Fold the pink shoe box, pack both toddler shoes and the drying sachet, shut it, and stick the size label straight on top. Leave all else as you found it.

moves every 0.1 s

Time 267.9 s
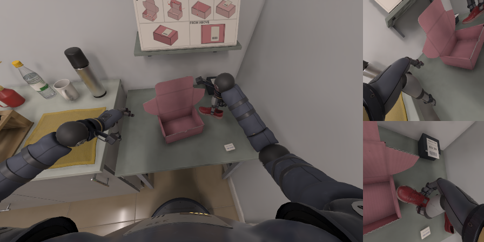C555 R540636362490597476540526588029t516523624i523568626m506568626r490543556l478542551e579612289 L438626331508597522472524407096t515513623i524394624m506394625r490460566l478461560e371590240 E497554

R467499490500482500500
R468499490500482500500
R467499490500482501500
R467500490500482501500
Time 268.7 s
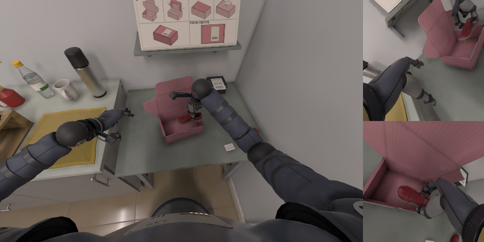C555 R511636352504597474486526596029t516523624i523568626m506568626r490543556l478542551e569613291 L438626331508597522472524407096t515513623i524394624m506394625r490460566l478461560e371590240 E497554

R467500490500482501500e492494508
R470499491500483500500e496490511
R482499494500490500500e499492508
R495500498t501522494i499487496m500488496
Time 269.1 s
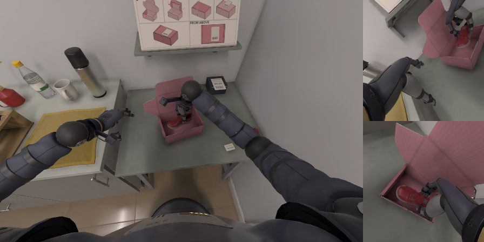C555 R502636349509597476468526591029t516523624i524568626m506568626r490543556l478542551e567609295 L438626331508597522472524407096t515513623i524394624m506394625r490460566l478461560e371590240 E497554

Rt500518495i499489497m500490496
R501500500500500501500t500515497i499491498m499492497
hold
R500502500
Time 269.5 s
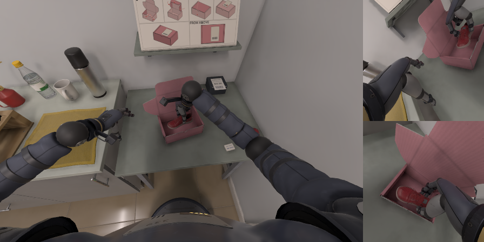C555 R501637349508597476468526591030t515523624i524568626m506568626r490543556l478542551e567610295 L438626331508597522472524407096t515513623i524394624m506394625r490460566l478461560e371590240 E497554

R500514499
R500528499
R500533500
R500532500
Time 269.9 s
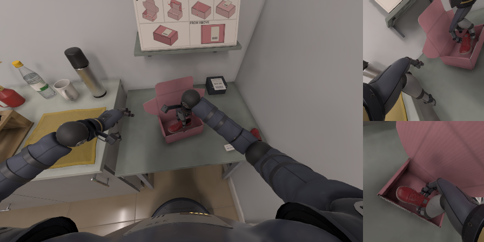C555 R501648349509597475468526591030t515523624i524568626m506568626r490543556l478542551e567613291 L438626331508597522472524407096t515513623i524394624m506394625r490460566l478461560e371590240 E497554

R500529499500500500500t501518495i499490497m500491496
R500526499t502521495i499489497m500490497
R500520500t501518495i499490497m500491497
R501514500t501512497i500493498m500494498
